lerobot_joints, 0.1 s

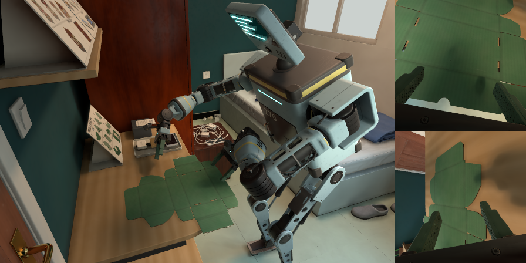R joints 76 49 -63 84 109 -43 6, 604 -202 847, 35 74 -58, 21 -66 -72, 62. L joints 83 5 -105 118 12 -110 109, 365 -33 810, 70 0 -71, 0 -100 0, 110. Torso joints 420. Base. Camera 709 795 1517, -25 -84 -49, -95 31 -3
{"right_j1.pos": 76.3, "right_j2.pos": 48.7, "right_j3.pos": -62.8, "right_j4.pos": 83.5, "right_j5.pos": 109.0, "right_j6.pos": -43.0, "right_j7.pos": 5.6, "right_grip.pos": 56, "left_j1.pos": 83.2, "left_j2.pos": 4.9, "left_j3.pos": -105.0, "left_j4.pos": 118.4, "left_j5.pos": 12.4, "left_j6.pos": -109.7, "left_j7.pos": 109.5, "left_grip.pos": 100, "t1.pos": 420.1, "forward.pos": 0.0, "left.pos": 0.0, "turn_left.pos": 0.0}

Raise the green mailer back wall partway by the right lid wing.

{"right_j1.pos": 72.7, "right_j2.pos": 43.8, "right_j3.pos": -55.9, "right_j4.pos": 73.9, "right_j5.pos": 120.4, "right_j6.pos": -47.7, "right_j7.pos": -8.9, "right_grip.pos": 56, "left_j1.pos": 81.3, "left_j2.pos": 3.0, "left_j3.pos": -107.5, "left_j4.pos": 115.2, "left_j5.pos": 10.1, "left_j6.pos": -108.5, "left_j7.pos": 111.2, "left_grip.pos": 100, "t1.pos": 419.8, "forward.pos": -0.1, "left.pos": 0.0, "turn_left.pos": 0.0}
